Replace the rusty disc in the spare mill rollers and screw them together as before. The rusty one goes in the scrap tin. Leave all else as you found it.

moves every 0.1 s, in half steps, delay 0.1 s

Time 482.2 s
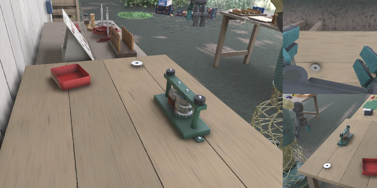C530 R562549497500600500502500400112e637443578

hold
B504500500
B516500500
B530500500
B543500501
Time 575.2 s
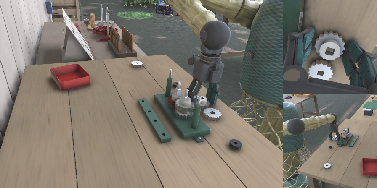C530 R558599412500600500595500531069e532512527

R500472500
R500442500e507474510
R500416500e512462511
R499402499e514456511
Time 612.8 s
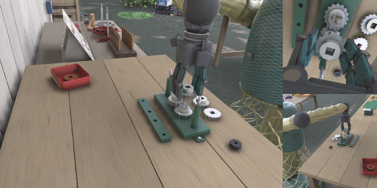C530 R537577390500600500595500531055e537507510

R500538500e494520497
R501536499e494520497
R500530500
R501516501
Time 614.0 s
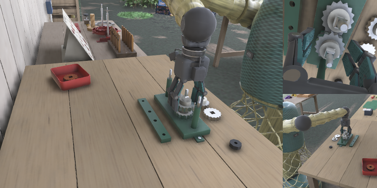C530 R537587390500600500595500531069e535513510

R501436501e509470503
R507410507e512458511
R518404519500500500507e513450521
R541430544e508456544
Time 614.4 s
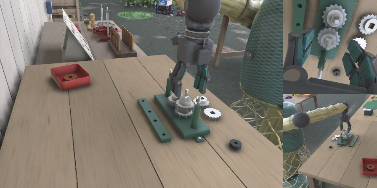C530 R538572391500600500595500531069e537507511

R564468569e500470564
R572502581e495484572
R569528579e493496565
R555566558e488518541
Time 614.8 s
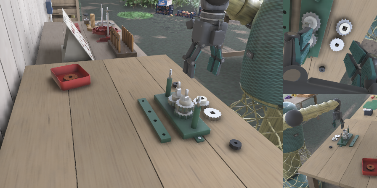C530 R551566405499600499595501531076e537499523

R535592536e485536519
R516592515e484540502
R506572505e488534492
R504538501e493520496
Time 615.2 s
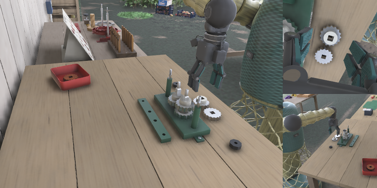C530 R558584412499600500595501531076e535505529

hold
hold
hold
R499528499
R499556499500498500494e491528492
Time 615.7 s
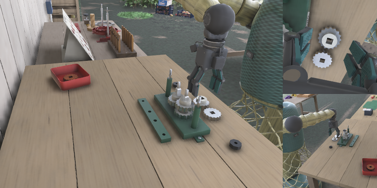C530 R558587412500600500595500531076e534508529

R500558500e491532492
R500542500e494522495
R501520501e497510497
hold
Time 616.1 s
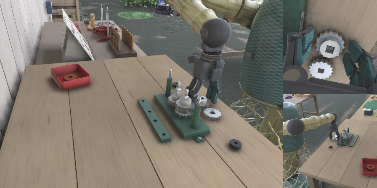C530 R558598412500600500595500532070e532513527

R500500500
R500500500500500500460
R500500500500500500460
R501500499500500500460
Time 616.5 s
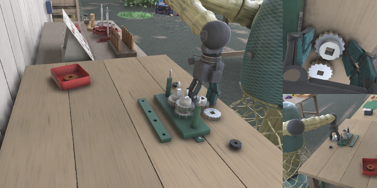C530 R558599412500600500595500532066e532513527

R501500499500500500490
R500500500500500500490
R500500500500500500490
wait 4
R500474500
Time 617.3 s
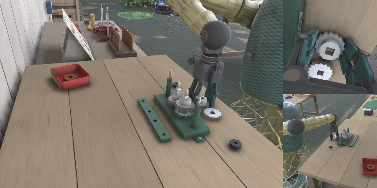C530 R558599412500600500595500532055e532513527

R500444500e507474507
R500418500e512462511
R499404499e514456511
R491398495e516454507
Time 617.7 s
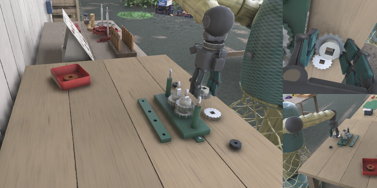C530 R558586412500600500595500532055e534508528

R481402491501502499500e514460505
R457422481e511474494
R431446471e505490483
R417472463e501504473
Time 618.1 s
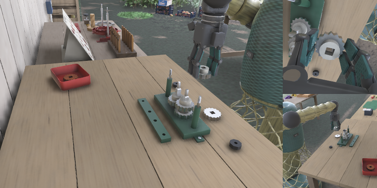C530 R551567409501600501595499531055e537500529

R415492461e498514470
R434512471e496518475
R457522481e495518482
R481516491
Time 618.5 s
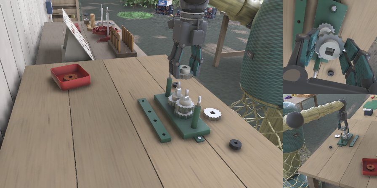C530 R535566402501600501595499531055e536503523

hold
hold
hold
hold
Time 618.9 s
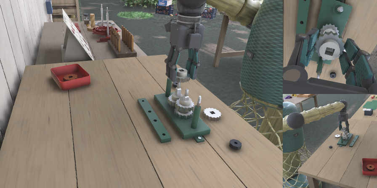C530 R534568402500600501595500531055e536504522

R497520500
R497538500
R499544501e492522500
R501536501e492522500
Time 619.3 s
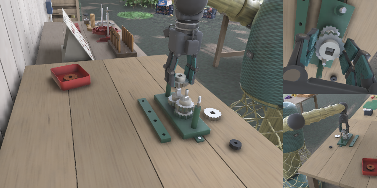C530 R533573402500600501595500531055e535505522

R501532501e494518500
R500530500e496514499
R500528500e496514499
R500522500e496514499
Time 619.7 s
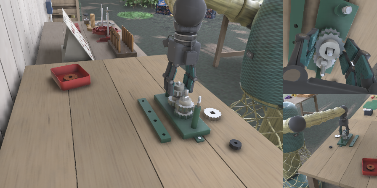C530 R533581402500600501595500531055e534510522

R500512500e499506499
hold
hold
R500502500500500500514
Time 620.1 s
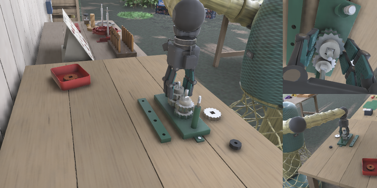C530 R533583402500600501595500531055e533511522

hold
hold
hold
R500482500
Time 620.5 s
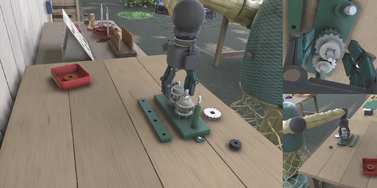C530 R533583402500600501595500531069e533511522

R500452500e507476504
R513424498500500500507e513462501
R534414493e517456497
R562430487e518458487
